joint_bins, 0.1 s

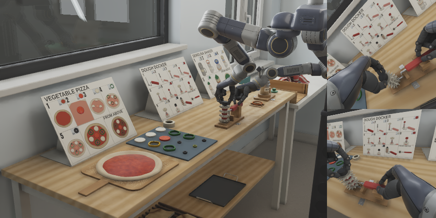R joints 93 45 -123 107 54 -29 35, 409 -106 88, -1 67 -74, 100 2 0, 0, tips 16 38 123, 16 59 124, 7 44 65, -10 43 57, -22 42 52. L joints 9 100 -131 114 41 -65 126, 407 37 129, 0 0 -100, -100 2 0, 22, tips 14 -28 124, 23 -65 125, 6 -66 125, -10 -40 58, -21 -40 52. Torso joints 707. Base. Camera -492 1786 713, 56 -77 -31, -81 -59 0

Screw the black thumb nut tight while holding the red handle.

128 128 128 128 128 128 128 0 128 127 129 128 128 128 128 128 128 128 128 128 128 128 128 140 134 122 128 109 165 102 19 128 128 128 128 128 128 128 128 128 128 128 128 128 127 127 128 128 128 128
